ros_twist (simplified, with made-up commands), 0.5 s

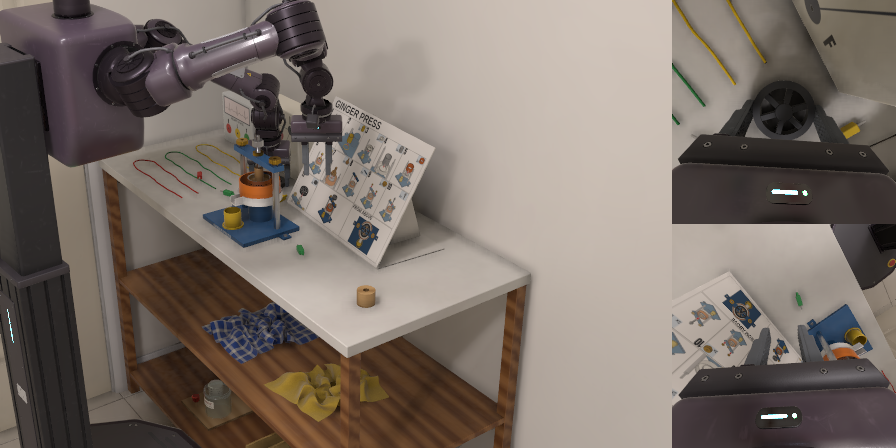R 487 -228 213, 0 0 -100, -77 64 0, 36. L 635 152 17, 16 18 -97, 74 -68 -1, 79. Base. Camera -760 -1754 1040, 58 68 -44, 76 -65 0

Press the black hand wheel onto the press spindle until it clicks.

right_twist: {linear: {x: 0.000, y: 0.000, z: 0.000}, angular: {x: 0.00, y: 0.00, z: 0.00}}
right_gripper: {position: 0.036}
left_twist: {linear: {x: -0.036, y: -0.037, z: 0.158}, angular: {x: 0.00, y: 0.00, z: -0.08}}
left_gripper: {position: 0.069}
cmd_vel: {linear: {x: 0.000, y: 0.000}, angular: {z: 0.000}}
